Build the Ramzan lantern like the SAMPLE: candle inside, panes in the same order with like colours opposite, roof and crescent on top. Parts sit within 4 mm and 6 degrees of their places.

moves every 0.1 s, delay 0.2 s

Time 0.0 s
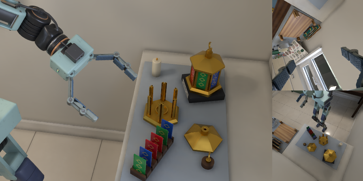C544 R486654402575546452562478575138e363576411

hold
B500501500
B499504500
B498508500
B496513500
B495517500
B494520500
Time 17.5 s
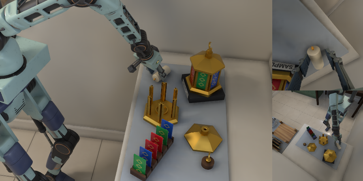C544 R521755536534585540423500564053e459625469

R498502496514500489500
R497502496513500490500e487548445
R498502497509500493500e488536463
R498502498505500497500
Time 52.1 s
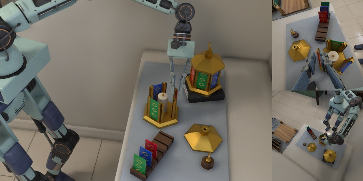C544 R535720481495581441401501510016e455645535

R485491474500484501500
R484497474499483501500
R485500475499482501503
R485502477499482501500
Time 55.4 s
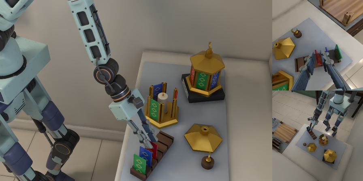C544 R510734429549581468446499416022e442601480

hold
hold
R500500500500500500478
hold
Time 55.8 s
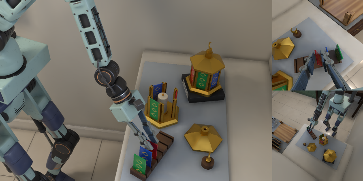C544 R510734429549581468446499416022e443601479

hold
hold
hold
hold
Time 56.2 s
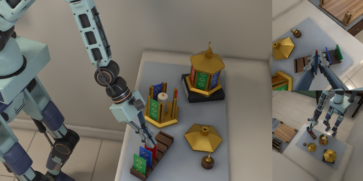C544 R510734429549581468446499416003e443601479

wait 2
R500491500
R500480501
R500470502500497500500
R500466504500493500500
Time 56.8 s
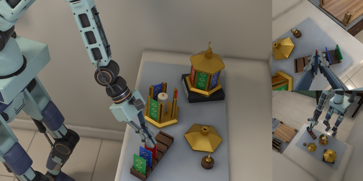C544 R511730429549581468446499416003e440598480

R501469508501488500500
R501476511501484500500
R501483512500482500500
R501487513500481500500
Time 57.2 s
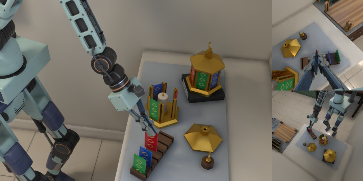C544 R511717432553581477461499408003e426590472

R501489514501481500500
R501490514501482500500
R501491515501482499500
R502492516501481499500
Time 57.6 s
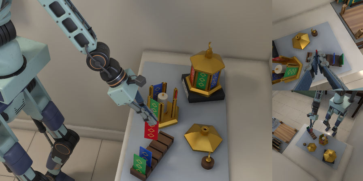C544 R511712437557582490484499401003e413589455

R502492516501481499500
R501492517501481500500
R501493519501481500500
R502494518501481499500
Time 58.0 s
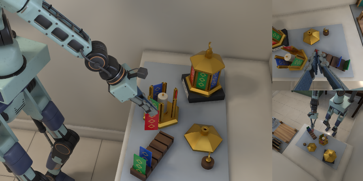C544 R511708445557582508516499401003e401597435

R501495518501481499500
R501494518500481500500
R500495519500481500500
R501496519501481500500
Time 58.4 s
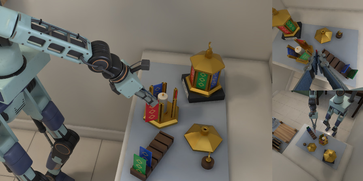C544 R511706451553581523540499408003e397609420

R500496518501482500500
R500496518500481500500
R500496518500481500500e512527487
R500495519500481500500e515526490
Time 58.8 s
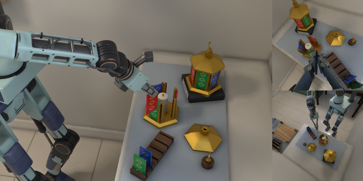C544 R511704459545582537564500423003e399621412

R500495518500482500500
R500495518500482500500
R500496518501481500500
R501496518501481500500
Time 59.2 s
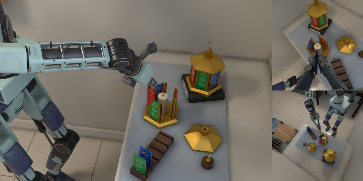C544 R511702469530582549585500448003e406630409

R500496519500482500500
R500494521500482500500
R500497523500484500500
R501502523500488500500
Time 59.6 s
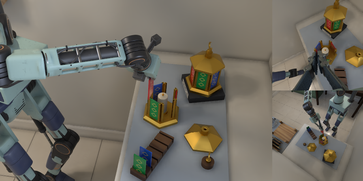C544 R511700476517581556596500471003e416636411

R500506517500493500500
R500508508
R500506501
R500504499
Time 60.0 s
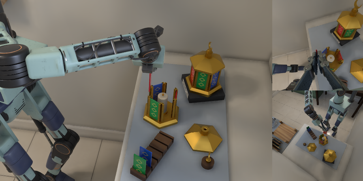C544 R511701484508581557599501486003e423638413

hold
hold
hold
R500502500
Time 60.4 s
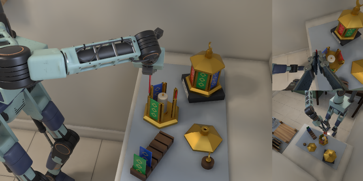C544 R511703484508581558599500486003e423639413

R500505501
R500506501
R500505500
R500505500
R500506500e500506498
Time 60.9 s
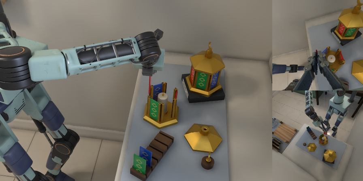C544 R511705484508581558599500486003e423640413

R500507500
R500508499
R500513499
R500520500
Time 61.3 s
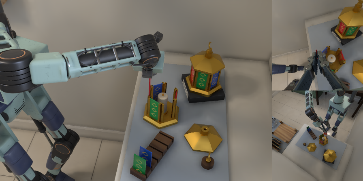C544 R511707484508581558599500486003e423642412

R500527500500501499500
R500532500
R500532500
R500530500e503517498
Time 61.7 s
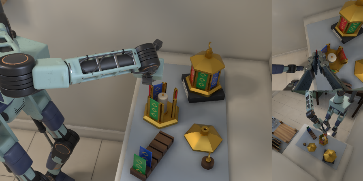C544 R511719484509581558599500485003e424647411

R499523499e502515498
R500516500
R500509500
R500506500
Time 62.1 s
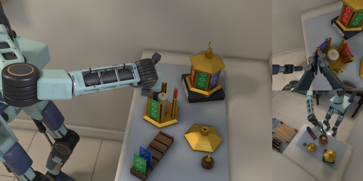C544 R511729484509581558599500485003e425653411

hold
hold
hold
R500500500500500500510
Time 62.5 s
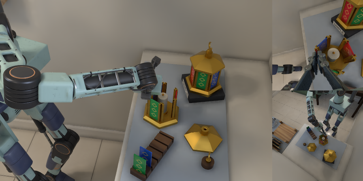C544 R511731484509581557599500485003e425654411

hold
hold
hold
R500495500
R500486500
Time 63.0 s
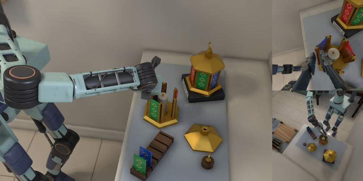C544 R511732484509581557599500485016e425654411

R499479496500502500500
R497477488500506500500
R497481481500511500500
R497491480500515500500
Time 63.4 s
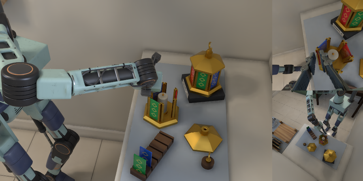C544 R511725483510581557598500483016e422648410

R498498480500518500500
R498500481500519500500e476487494
R498500482500519500500e479484497
R498501483500518500500e482479501
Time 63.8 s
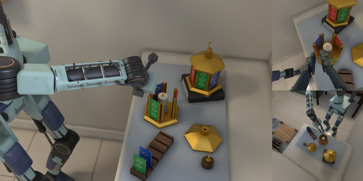C544 R509721473526582552590499456016e411641407

R498500484499518500500e484475504
R497500484499518500500
R497500483500519500500
R497500483500519500500
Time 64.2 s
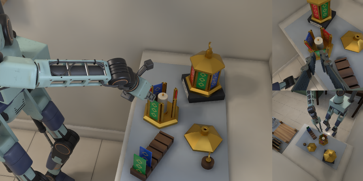C544 R509721467538582543577499436016e404631408

R498500483499518500503
R498500483499518500500
R498500483500519500500
R497500483500519500500
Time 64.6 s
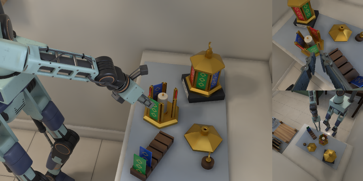C544 R508721458550582529553498415019e401616416

R497500483499518501500
R498500484499518501500
R497500483499519500500
R497499483499519500500
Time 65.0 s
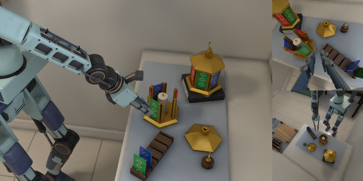C544 R506721451556582514527498404019e407600433

R497499483499519500500
R497499482499519500500
R497499482499519501500
R497500481499519501500
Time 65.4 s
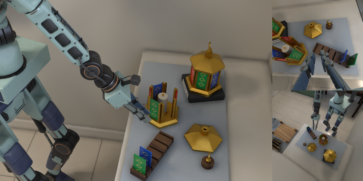C544 R505721444558582499502497400019e416590454

R497500481499519500503
R497500482499518500500
R495501482499518501500
R495501480499519501500
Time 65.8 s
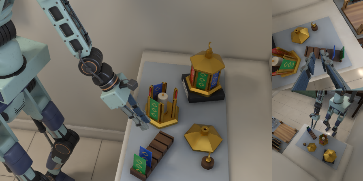C544 R504720437556581483474497403021e423589468

R497503479499517501500
R498507478499513500500
R500509482499508500500
R501510490
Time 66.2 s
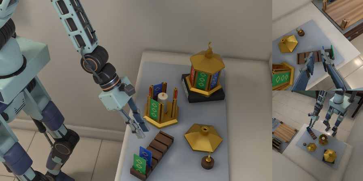C544 R503722427548581468449496414022e430591477

R501508496500501500500
R501504499
R500502500
hold
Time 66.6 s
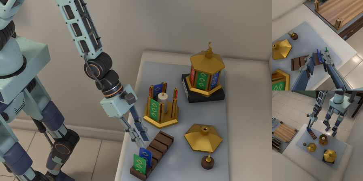C544 R503725424547581466446496416022e433593476

hold
hold
R501507497501500499500
R502513495502500498500
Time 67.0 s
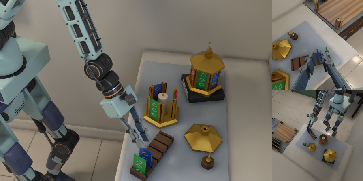C544 R503725424547581466446496416022e433594476

R504517494502499499500
R504517495
R504513497501500499500
R502508499
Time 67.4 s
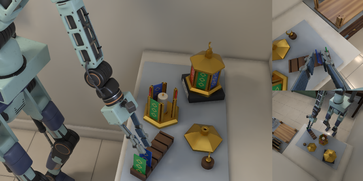C544 R505732421548581468446499416022e437598470

R501503499500500500500
R501502499
hold
hold
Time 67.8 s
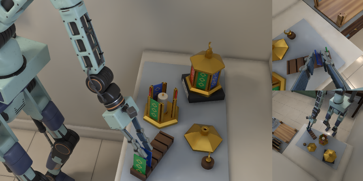C544 R505734421549581468446499416022e439600468

R500499500500500500478
hold
hold
hold
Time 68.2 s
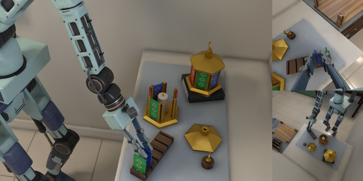C544 R505734421549581468446499416012e438599468

hold
hold
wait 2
R500492500
R500482501
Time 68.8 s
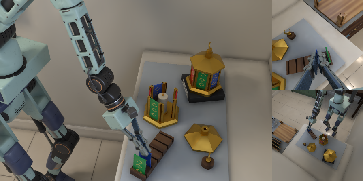C544 R505734421549581468446499416003e438599468

R500473502500499500500
R503468505500497500500
R507467514500492500500
R510471523500486500500
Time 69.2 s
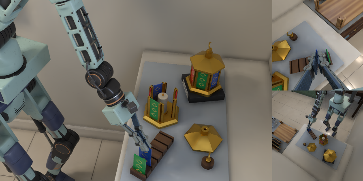C544 R506724422549581469448499415003e431593470

R512478526500483500500
R513483528501483500500
R514487529501482500500
R514487530500482500500
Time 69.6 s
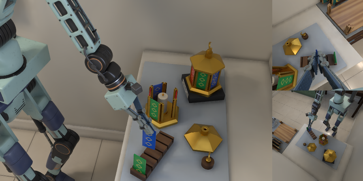C544 R510714431554582479465499406003e420588466

R514488530500482499500
R513488530501482499500
R513489529501483500500
R514488530501482500500
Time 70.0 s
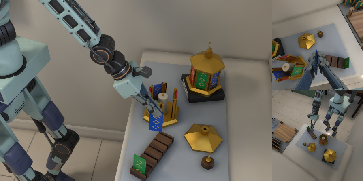C544 R516708446558582496494499400003e414588456

R514488531501482500500
R513488530501482499500
R513488530501483499500
R513488531501485500500
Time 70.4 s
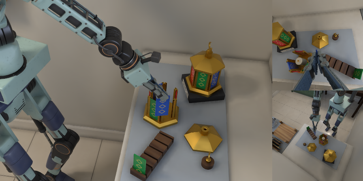C544 R521703457557582510518499402003e411593445

R511495526500490500500
R509503521500495500500
R506507512500498500500
R502507504
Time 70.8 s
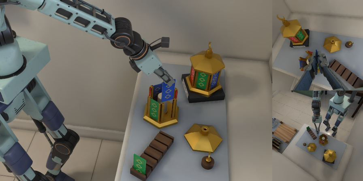C544 R527700469554582520536500407003e415597442

R499505500
hold
R500501500
hold
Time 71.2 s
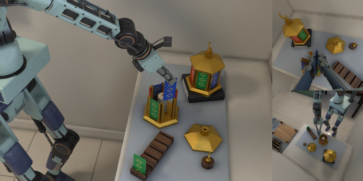C544 R527702471554582521537500407003e417598442

hold
hold
R500502499
R500504499
R500505500
